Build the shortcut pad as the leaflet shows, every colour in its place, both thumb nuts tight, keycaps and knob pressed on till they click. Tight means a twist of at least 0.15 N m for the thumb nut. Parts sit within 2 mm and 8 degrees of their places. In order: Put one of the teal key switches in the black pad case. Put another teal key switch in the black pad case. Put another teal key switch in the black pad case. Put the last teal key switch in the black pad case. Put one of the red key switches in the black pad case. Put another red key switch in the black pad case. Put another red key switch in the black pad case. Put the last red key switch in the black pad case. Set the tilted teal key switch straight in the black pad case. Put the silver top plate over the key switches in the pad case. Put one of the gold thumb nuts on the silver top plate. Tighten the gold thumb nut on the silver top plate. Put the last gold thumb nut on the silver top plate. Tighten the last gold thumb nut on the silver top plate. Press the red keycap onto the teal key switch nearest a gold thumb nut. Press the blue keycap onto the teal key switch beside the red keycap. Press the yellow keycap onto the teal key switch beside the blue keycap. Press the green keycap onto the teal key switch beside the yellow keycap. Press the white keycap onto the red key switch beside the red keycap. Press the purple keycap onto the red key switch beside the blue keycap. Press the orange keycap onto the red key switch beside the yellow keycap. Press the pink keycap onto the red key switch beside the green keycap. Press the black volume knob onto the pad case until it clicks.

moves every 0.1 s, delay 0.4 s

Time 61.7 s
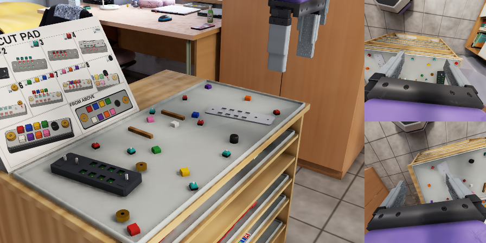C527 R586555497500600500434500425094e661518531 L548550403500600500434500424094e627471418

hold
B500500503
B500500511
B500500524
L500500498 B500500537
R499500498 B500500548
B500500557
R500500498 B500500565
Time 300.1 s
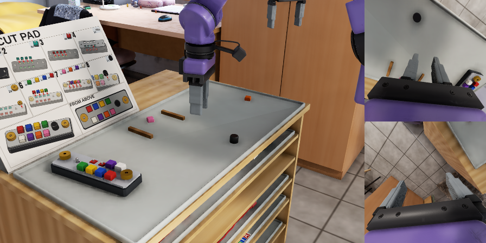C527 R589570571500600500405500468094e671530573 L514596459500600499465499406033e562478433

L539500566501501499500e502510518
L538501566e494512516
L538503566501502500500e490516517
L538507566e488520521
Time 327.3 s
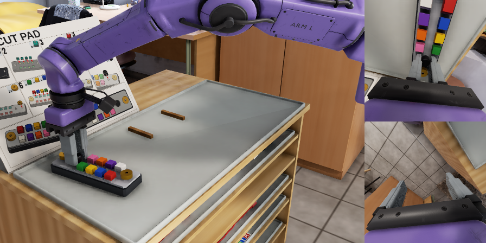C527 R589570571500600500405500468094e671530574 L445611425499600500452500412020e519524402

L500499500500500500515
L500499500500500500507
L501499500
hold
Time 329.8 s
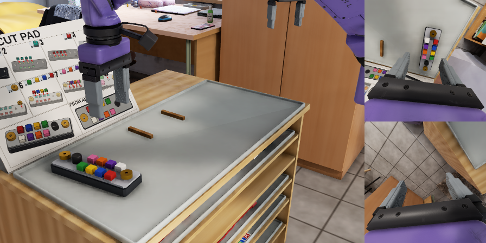C527 R589570571500600500405500468094e671530573 L466578420499600500452500412070e537500379

hold
hold
hold
hold
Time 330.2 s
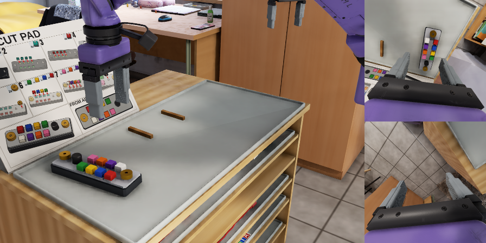C527 R589570571500600500405500468094e671530574 L466578420500600500452500412070e537500379

hold
hold
hold
hold
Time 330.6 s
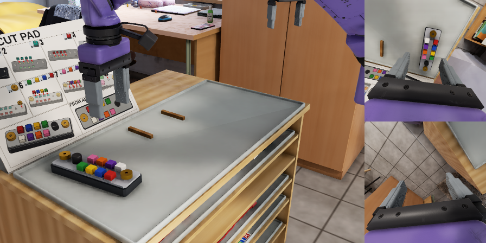C527 R589570571500600500405500468094e671530574 L466578420500600500452500412070e537500379

done
